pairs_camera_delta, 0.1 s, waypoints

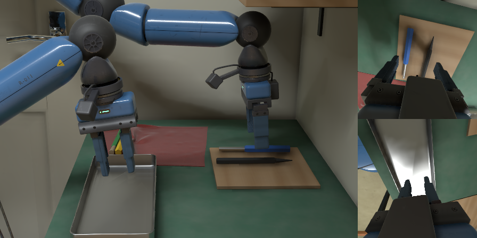R -106 80 947, 15 94 32, 99 -14 -3, 34. L 167 33 1161, 10 94 32, 2 32 -95, 90. Base. Camera 464, 0 -95 -32

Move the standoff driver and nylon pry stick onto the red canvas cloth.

R: position x=+1 y=-1 z=+0 | L: position x=-1 y=+9 z=+3 rotation rx=-0.1 ry=+0.9 rz=+0.2 grip=+4 | base forward=+0 left=+0 turn_left=+0.0
